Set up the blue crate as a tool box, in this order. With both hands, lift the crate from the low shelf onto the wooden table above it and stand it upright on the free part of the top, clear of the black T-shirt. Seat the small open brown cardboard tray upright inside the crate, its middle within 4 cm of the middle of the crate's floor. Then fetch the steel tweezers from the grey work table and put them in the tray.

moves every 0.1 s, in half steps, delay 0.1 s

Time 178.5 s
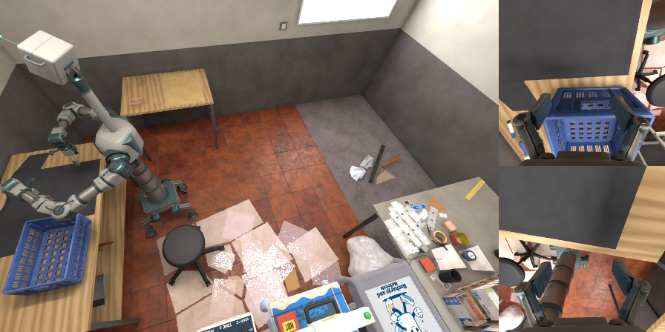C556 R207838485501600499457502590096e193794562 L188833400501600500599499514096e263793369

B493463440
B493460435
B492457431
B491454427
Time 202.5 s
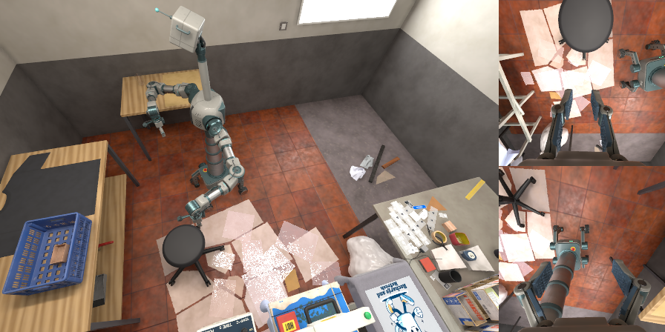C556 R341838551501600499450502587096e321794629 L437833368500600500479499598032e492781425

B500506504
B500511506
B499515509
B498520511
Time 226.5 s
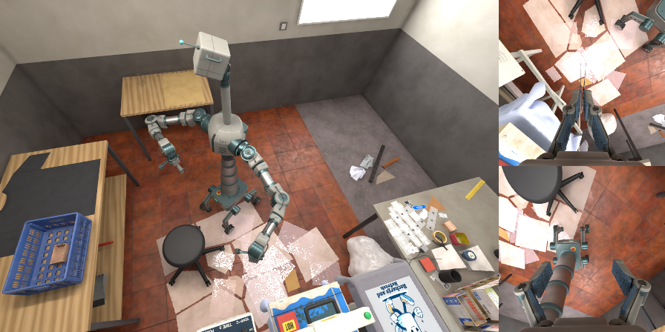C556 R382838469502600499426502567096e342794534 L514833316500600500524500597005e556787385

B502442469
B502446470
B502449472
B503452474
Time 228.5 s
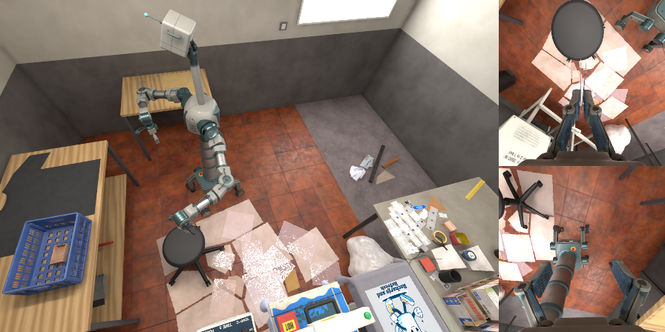C556 R331837533501600499445501583096e307794610 L422833352499600500547501588005e476787412

B538502485
B545502481
L501494504 B552502479
B557502477
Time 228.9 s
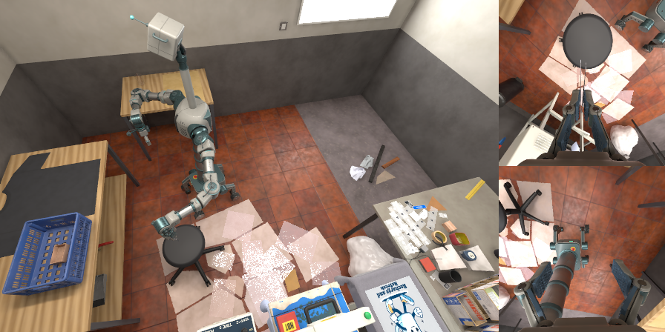C556 R316837528501600499449502586096e297794606 L397833343499600500551501586005e457787401

B562502475
B565502473
B568502472
B570502471
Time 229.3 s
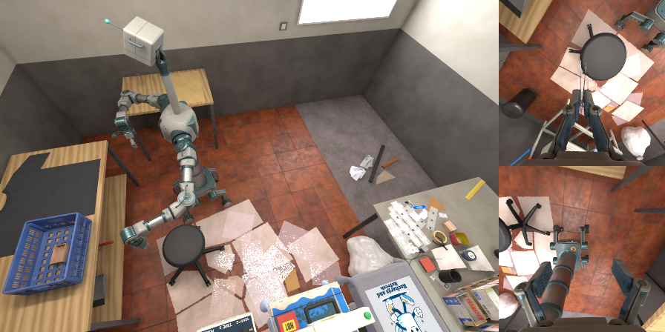C556 R292838521501600499456502590096e280794601 L359833330500600500558500582005e424787384

B572502470
B572502470
B572502471
B570502471
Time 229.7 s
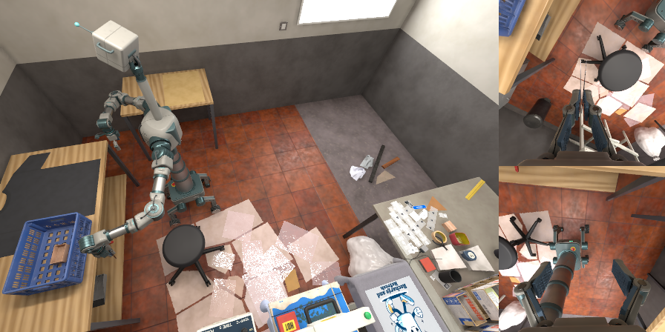C556 R264838516501600499464502593096e260794597 L314833320500600500565500576005e384787368

B568502472
B564502473
B560502475
B555502477
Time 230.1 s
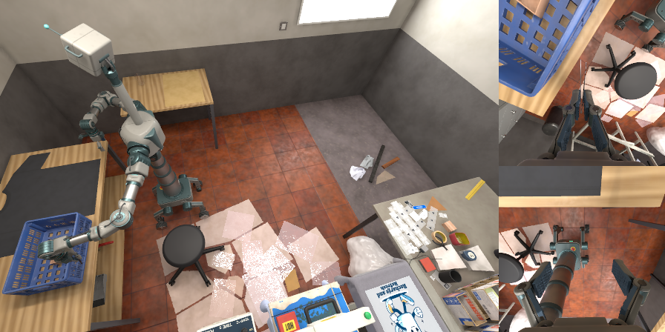C556 R238838514501600499472502596096e240794595 L272833314500600500571500571005e345787356

B550502480
B544502482
B537501485
B529501488
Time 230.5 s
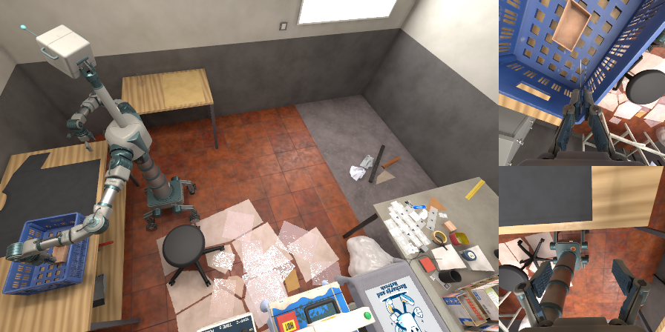C556 R220838513501600499478502597096e225794594 L241833312500600500575500566005e315787349

B522501491
B514501494
hold
hold
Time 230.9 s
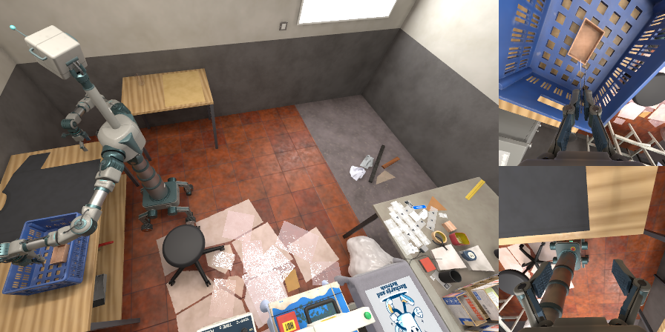C556 R212838513501600499480502598096e219794594 L229833312500600500576500564005e301787346

hold
hold
hold
hold
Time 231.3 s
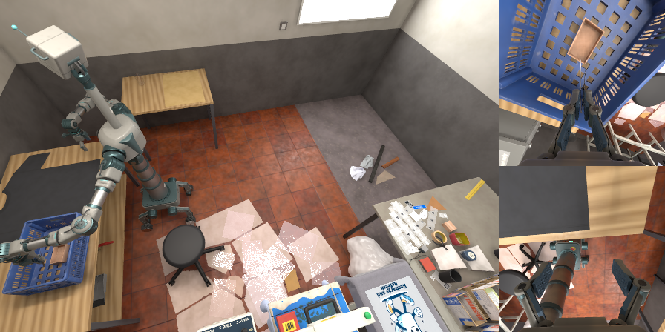C556 R213838513501600499480502598096e218794594 L230833312500600500576500565005e301787346

hold
hold
L490504521
L475518539500502500500
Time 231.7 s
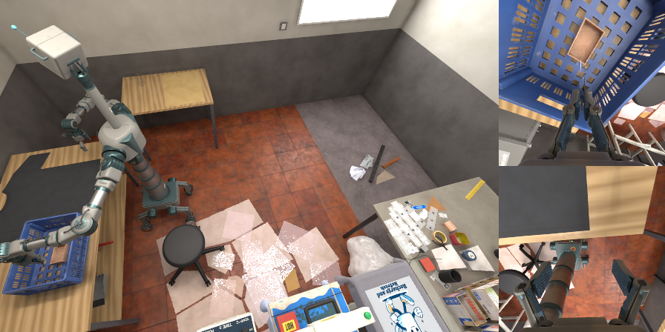C556 R213838513501600499480502598096e218794594 L229833312500600500576500565005e301787347

L464536554500504500500
L460552559500506500500
L466572552
L477586537500502500500
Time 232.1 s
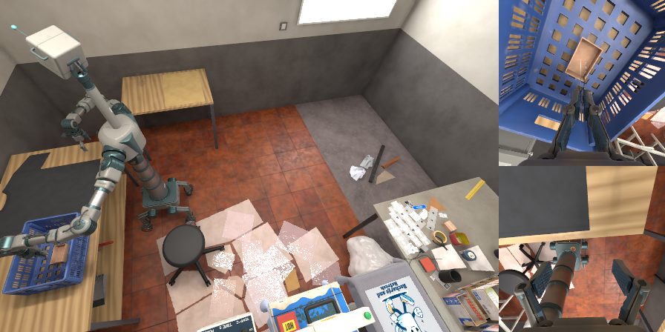C556 R213838513501600499480502598096e218794594 L221843323500600500578500562005e298791347

L490592521
L500588510
L502568503
L504544502
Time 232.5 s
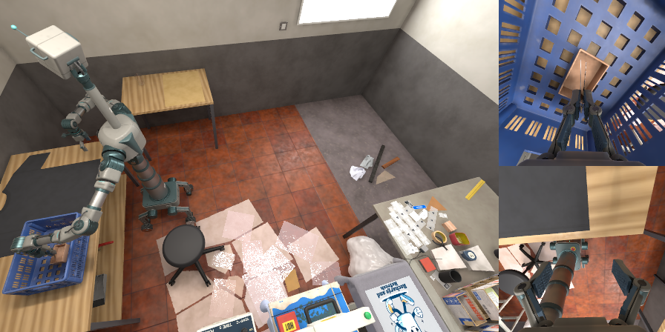C556 R213838513501600499480502598096e218794594 L219863326501600500579499562005e295798349

L502518503
L502502503
hold
hold
